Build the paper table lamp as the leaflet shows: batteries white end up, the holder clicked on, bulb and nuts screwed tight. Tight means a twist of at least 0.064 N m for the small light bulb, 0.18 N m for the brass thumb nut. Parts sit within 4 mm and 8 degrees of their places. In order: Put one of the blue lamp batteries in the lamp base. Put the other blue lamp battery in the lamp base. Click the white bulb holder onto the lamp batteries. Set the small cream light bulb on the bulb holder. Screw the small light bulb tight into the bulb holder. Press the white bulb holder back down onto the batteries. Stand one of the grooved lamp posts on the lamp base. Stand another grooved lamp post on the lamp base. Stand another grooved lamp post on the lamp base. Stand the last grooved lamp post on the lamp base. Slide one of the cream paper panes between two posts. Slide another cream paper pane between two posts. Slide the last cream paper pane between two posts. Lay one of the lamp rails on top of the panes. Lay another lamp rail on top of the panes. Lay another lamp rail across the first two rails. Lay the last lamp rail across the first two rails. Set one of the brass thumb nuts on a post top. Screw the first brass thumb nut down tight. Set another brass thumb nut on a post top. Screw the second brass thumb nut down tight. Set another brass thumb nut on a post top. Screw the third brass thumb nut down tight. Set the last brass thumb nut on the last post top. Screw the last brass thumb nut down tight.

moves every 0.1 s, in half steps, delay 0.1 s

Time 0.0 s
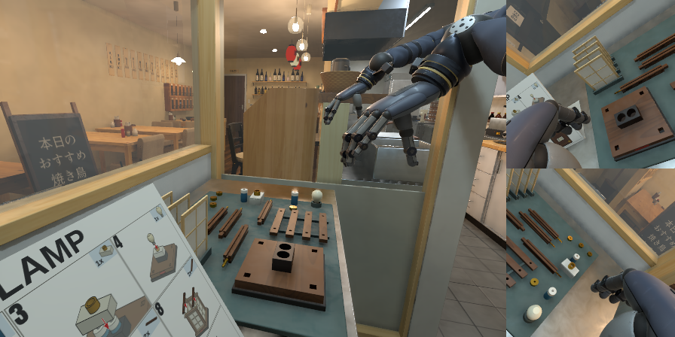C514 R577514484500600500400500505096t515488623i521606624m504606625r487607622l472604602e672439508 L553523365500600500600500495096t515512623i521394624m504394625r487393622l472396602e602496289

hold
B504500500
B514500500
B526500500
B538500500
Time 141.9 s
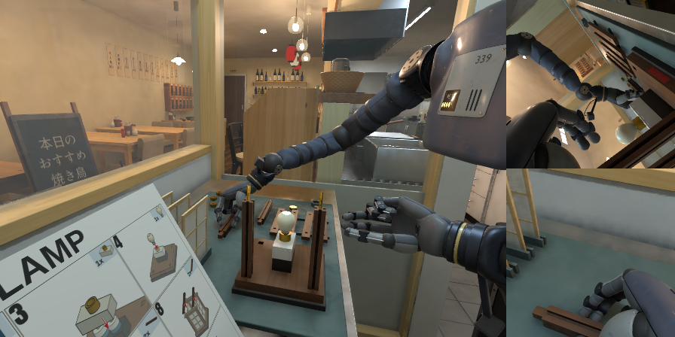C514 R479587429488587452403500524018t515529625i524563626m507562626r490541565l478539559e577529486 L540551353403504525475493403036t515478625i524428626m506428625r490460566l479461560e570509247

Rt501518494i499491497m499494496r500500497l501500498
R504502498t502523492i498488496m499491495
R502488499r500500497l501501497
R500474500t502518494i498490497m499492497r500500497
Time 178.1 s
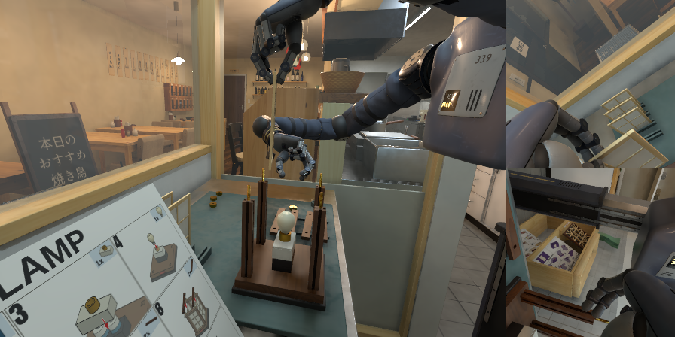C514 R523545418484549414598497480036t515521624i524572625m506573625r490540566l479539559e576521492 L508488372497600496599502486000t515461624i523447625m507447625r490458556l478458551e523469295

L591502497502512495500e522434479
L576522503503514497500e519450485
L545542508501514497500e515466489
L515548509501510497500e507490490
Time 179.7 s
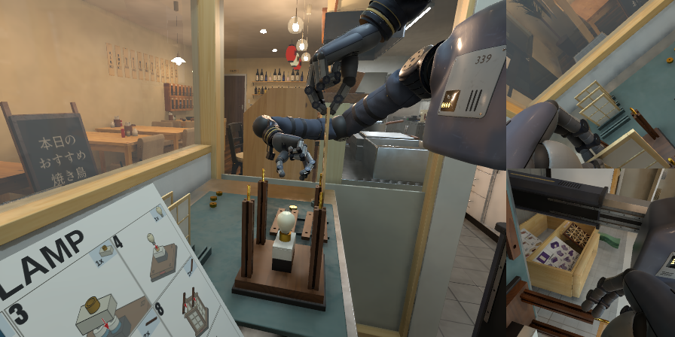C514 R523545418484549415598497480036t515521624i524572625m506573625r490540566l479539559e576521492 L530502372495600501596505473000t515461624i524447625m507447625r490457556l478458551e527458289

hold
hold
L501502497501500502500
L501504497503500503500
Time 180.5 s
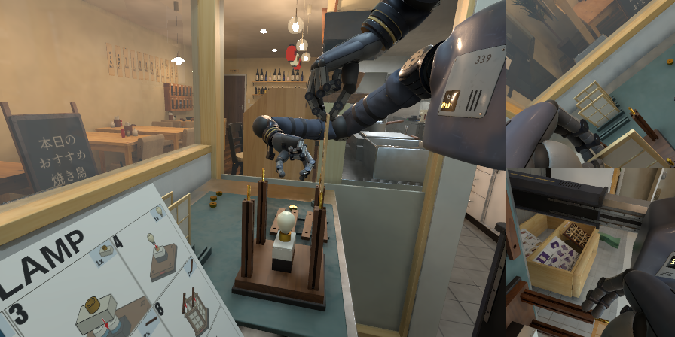C514 R523545418484549415598497480036t515521624i524572625m506573625r490540566l479539559e576521492 L530504372493600503596507473000t515461624i524447625m507447625r490457556l478458551e527460289

L500506500
L500508500
L500508500t502484494i498507497
L500506500
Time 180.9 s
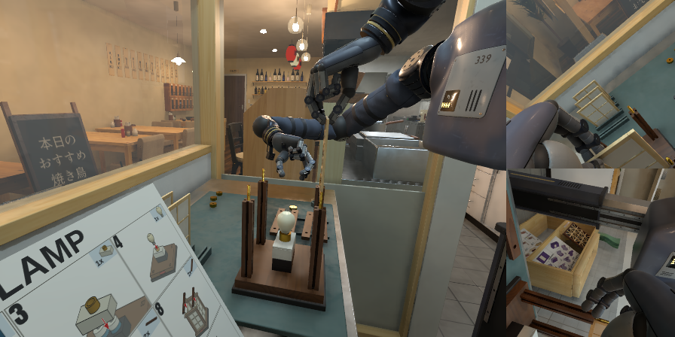C514 R523545418484549415598497480036t515521624i524572625m506573625r490540566l479539559e576521492 L530506372494600502596507473000t515461624i524447625m507447625r490457556l478458551e527461289

L502504499
hold
hold
hold
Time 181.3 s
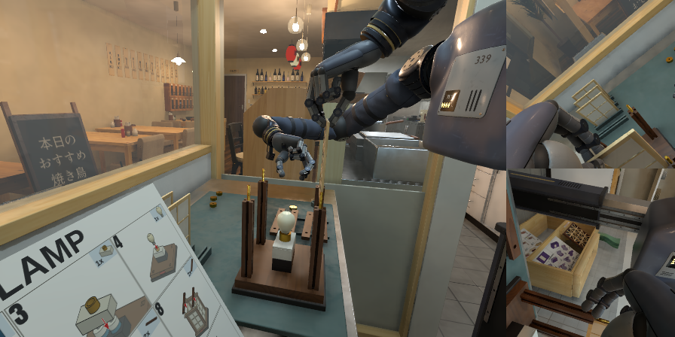C514 R523545418484549414598497480036t515521624i524572625m506573625r490540566l479539559e576521492 L530507372494600502596507473000t516461624i524447625m507447625r490457556l478458551e527461289

L500530500
L500562500
L497584499e492546506
L497594499
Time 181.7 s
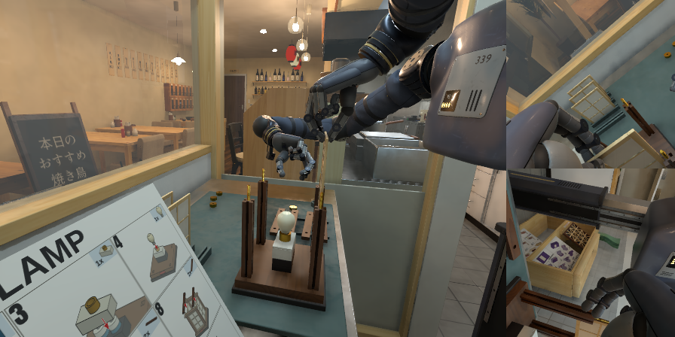C514 R523545418484549415598497480036t515521624i524572625m506573625r490540566l479539559e576521492 L530516372494600502596507473000t516461624i524447625m507447625r490457556l478458551e526466289

L500598500500502500500
L502594499
L502578499e499546507
L500558500500500500500
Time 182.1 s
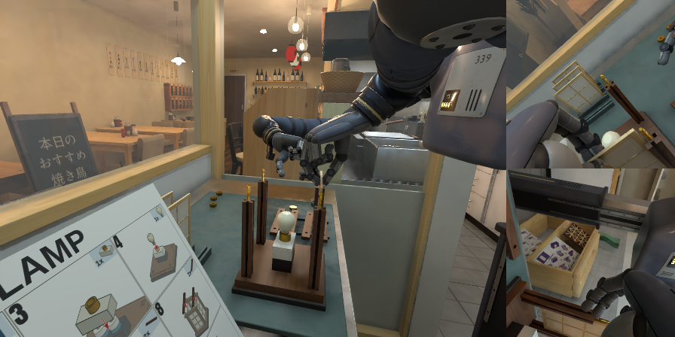C514 R523545418484549415598497479036t515521624i524572625m506573625r490540566l479539559e576521492 L530537372494600502596506472000t516461624i524447625m507447625r490457556l478458551e524479290

L500538500
L500522500
L500512500
hold
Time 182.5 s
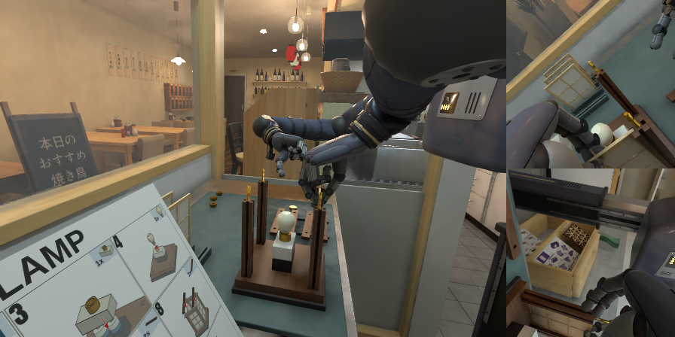C514 R523545418484549415598497480036t515521624i524572625m506573625r490540566l479539559e576522493 L530545372494600502596506472000t516461624i524447625m507447625r490457556l478458551e524485291

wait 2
Lt501492497i499504498m499504498
Lt501500500i500500501m500501500
Lt500502500i500498500m500499500
Lt500502500i500497500m500497500
Lt500503500i500496500m500496500
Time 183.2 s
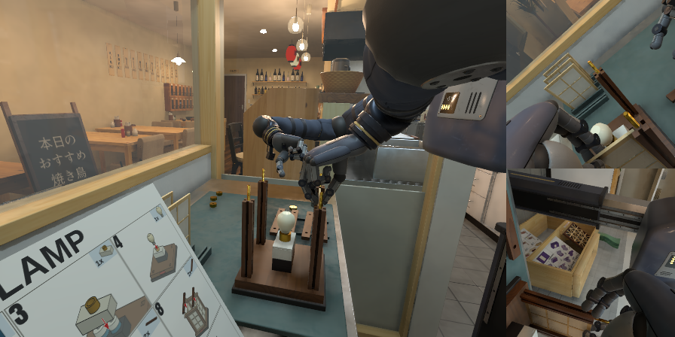C514 R523545418484549415598497480036t515521624i524572625m506573625r490540566l479539559e576522493 L530545372494600502596507472002t516463624i524445626m507446625r490457556l478458551e524485291

Lt500508500i500491500m500490500r500501502l500501501
Lt500507500r500500504l501502505
Lt499504500r500501503l500501503
Lr500502506l501502505
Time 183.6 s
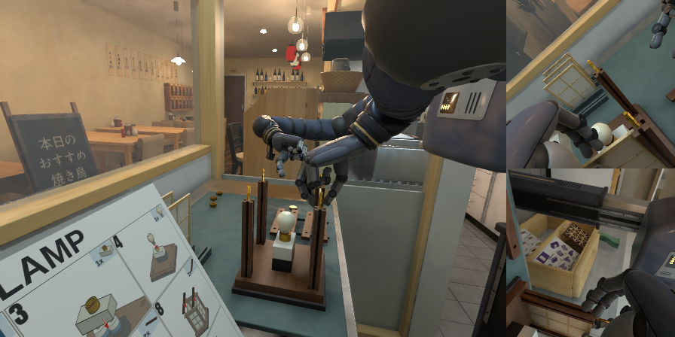C514 R523545418484549414598497480036t515521624i524572625m506573625r490540566l479539559e576522493 L530545372494600502596506472017t516469624i524438625m507438625r490458558l478459553e524485291

Lr500502505l501501504
Lm499500500r500501505
Lr500500502l500500502
L496486500r500500502
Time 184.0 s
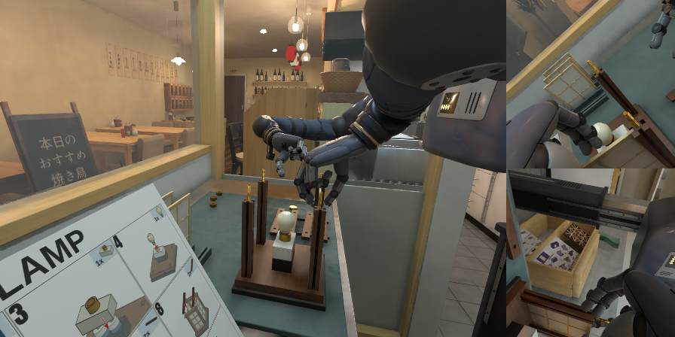C514 R523545418484549414598497480036t515521624i524572625m506573625r490540566l479539559e576522493 L530545372494600502596506472020t515470624i524436625m507436625r490460564l479461558e524485291

L489462500l500500501
L467460504500502504500
L433476508501502508500e505474482
L410492509502502510500
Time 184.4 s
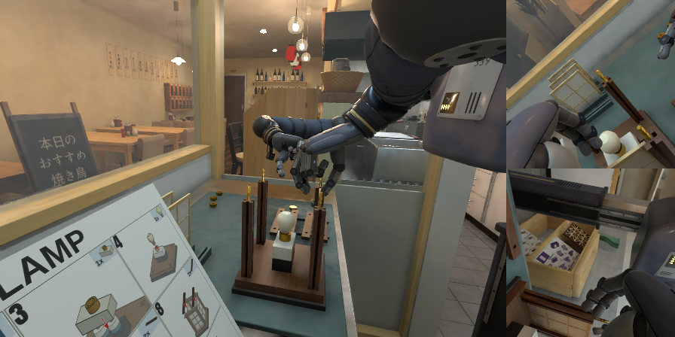C514 R523545418484549414598497480036t515521624i524572625m506573625r490540566l479539559e576522493 L526539372492600502596508472020t515470624i524436625m506436625r490460566l479461559e524481289

L401500509501502508500
L401504509501500506500
L402506511e499500503
L402506511501498502500e496496511
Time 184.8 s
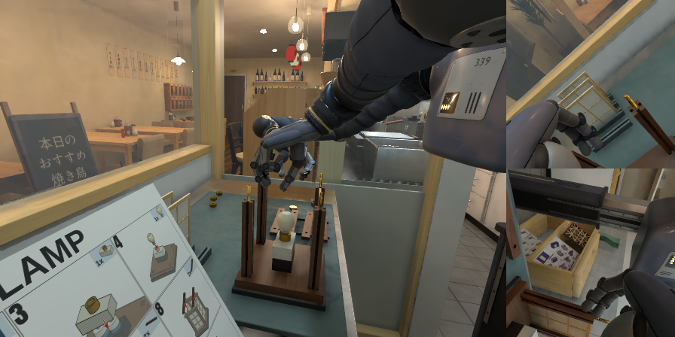C514 R523545418484549415598497479036t515521624i524572625m506573625r490540566l479539559e576522493 L505538375487599503595513471020t515470624i524436625m506436625r490460566l479461559e526480286

L400504512500496500500e492500517
L400504512501496497500e491502524
L400504512499496494500e489500529
L400504512499496492500e486498541
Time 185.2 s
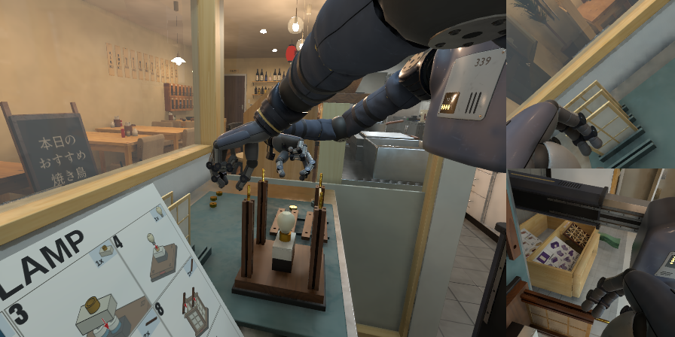C514 R523545418484549415598497479036t515521624i524572625m506573625r490540566l479539559e576522493 L483539377488599502596512473020t515470624i524436625m506436625r490460566l479461559e524479290

L400506512499496487500e484502549
L411504511499498487500e487504550
L430504509498498490500e490504546
L454502505499498494500
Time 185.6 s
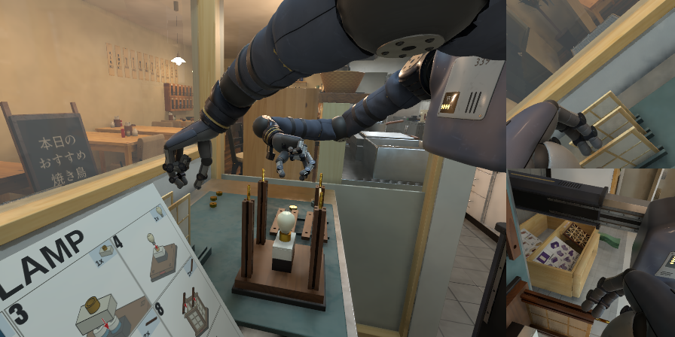C514 R523545418484549415598497480036t515521624i524572625m506573625r490540566l479539559e576522493 L462540379497600501597503475020t515470624i524436625m506436625r490460566l479461559e521479300

hold
L498500501
hold
hold
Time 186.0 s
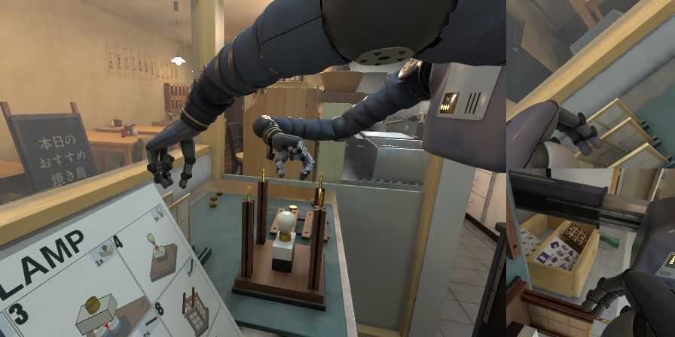C514 R523545418484549415598497480036t515521624i524572625m506573625r490540566l479539559e576522493 L456541380500600500597500476020t515470624i524436625m506436625r490460566l479461559e521480305

L502524499t500499500i499501500m500501500
L502548499498502501500t501493499i499504499m500503499r500500498l500500499
L502554499t500498500i500502500m500501500r500500499l501500500
L502546499t501493498i500504499m500504499r500500498l500500499
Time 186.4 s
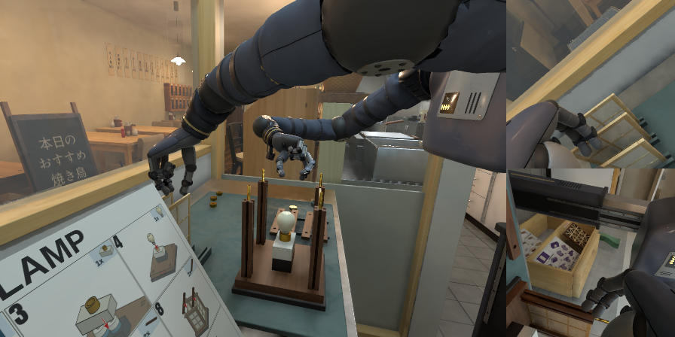C514 R523545418484549414598497480036t515521624i524572625m506573625r490540566l479539559e576522493 L456546380500600500597500476016t515468624i523437625m506437625r490460566l479461559e521483305

L500526500t500503501i500499501m500500501r500500501l500500501
hold
hold
Li500499500
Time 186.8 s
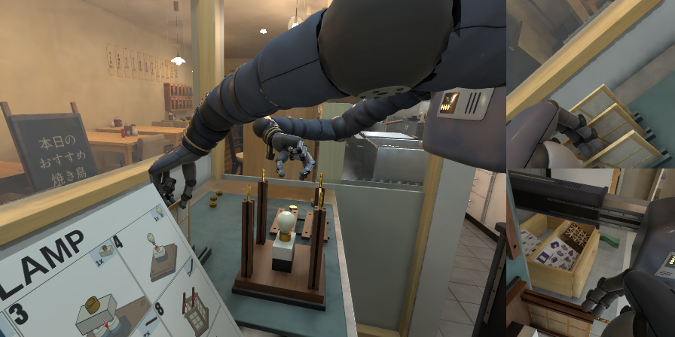C514 R523545418484549415598497480036t515521624i524572625m506573625r490540566l479539559e576522493 L456552380500600500597500475014t515467624i523438626m506438625r490460566l479461559e521486306

Lt500496500i500506500m500505500
Lt500495500
Lt500495500i500507500m500506500
Lt500496500i500507499m500506499
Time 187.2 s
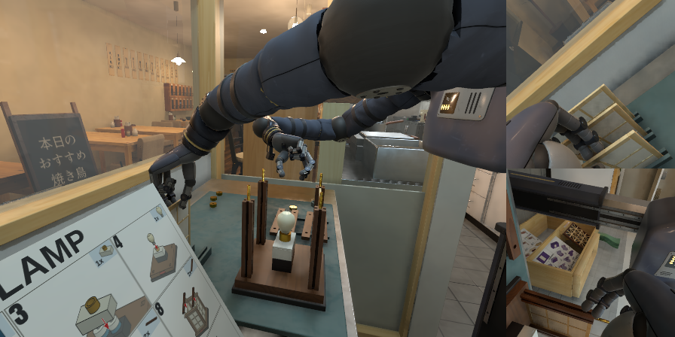C514 R523545418484549415598497480036t515521624i524572625m506573625r490540566l479539559e576522493 L456552380500600500597500475008t515465624i523443626m506442626r490460566l479461560e521486306

Lt500496500i500506499m500506499
Lt500496500m500505500
Lt500494498i499503499m500502499r500500499l500500499
Lt501486495i498506498m500504497r500500497l500500497
Lt502481492i498509496m499507495l501500497
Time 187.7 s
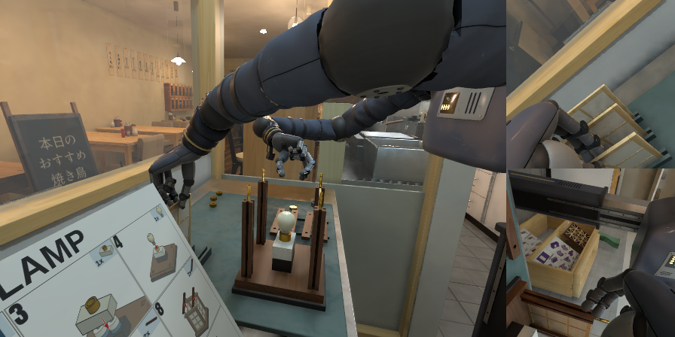C514 R523545418484549414598497480036t515521624i524572625m506573625r490540566l479539559e576522493 L456552380500600500597500475001t515463625i524447626m506447626r490460566l478461560e521486306

L500486500r500500497
L502470499t502482493i498510496m499509496r500500497l501499498
L502460499l501500498e498476496
L500460500r500500497l500500498e499470498
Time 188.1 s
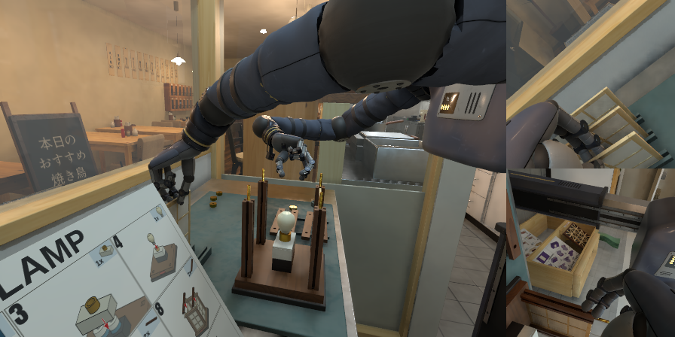C514 R523545418484549414598497480036t515521624i524572625m506573625r490540566l479539559e576522493 L456549380499600500597500475000t515461624i524447625m505447625r490460562l479460556e521485305

L500474500m500508496r500500497l500500498e498482501
hold
L500500500i497510496r500499497l500499498
hold
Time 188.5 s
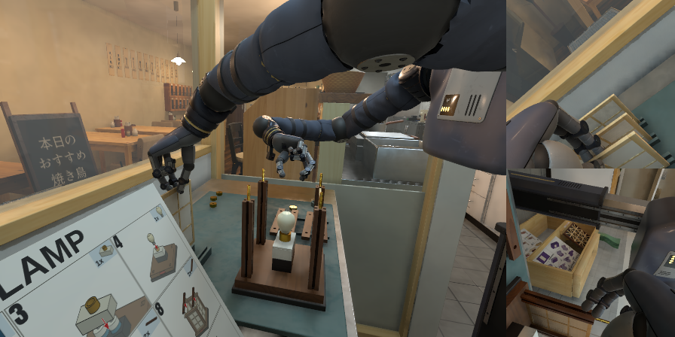C514 R523545418484549415598497480036t515521624i524572625m506573625r490540566l479539559e576523493 L457544380500600499597500475000t515461624i524448626m506447625r490460559l479460554e521481305

Re501488497 L504496500e500490500
L518480501501500497500r499499499l500499499
L532460499503500497500
L548440499503500497500
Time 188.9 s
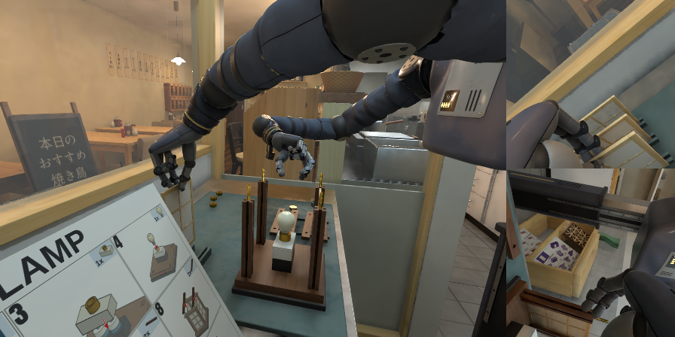C514 R523545418484549414598497480036t515521624i524572625m506573625r490540566l479539559e576521493 L458541380500600500597500475000t515461624i524448626m506447625r490459557l478459552e521479304

L558424498502500495500r500498499
L563420498e510448474
L564420500501500497500
L564420500
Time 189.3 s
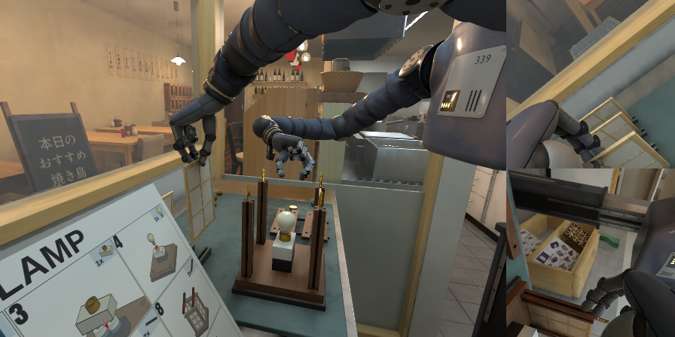C514 R523545418484549414598497480036t515521624i524572625m506573625r490540566l479539559e576521493 L470526380503600502597498475000t515461624i524448626m506447625r490457556l478458551e522470298

L564420500
L564422500498500501500
L564422500499500503500e514450492
L564420500498498505500e517442495
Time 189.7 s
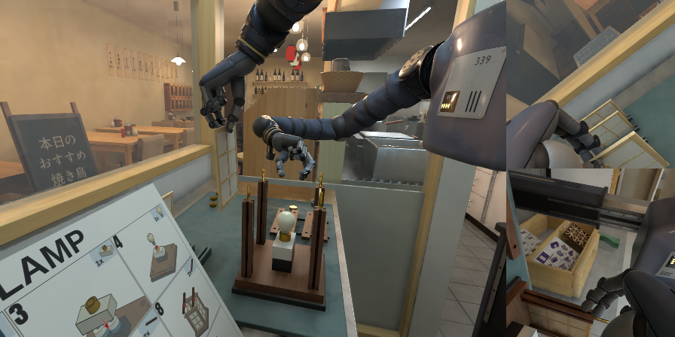C514 R523545418484549414598497480036t515521624i524572625m506573625r490540566l479539559e576521493 L484509380502600502597498476000t515461624i524448626m506447625r490457556l478458551e525461294

L562426501499498507500
L551456501498500505500
L533486501497500503500
L515502500
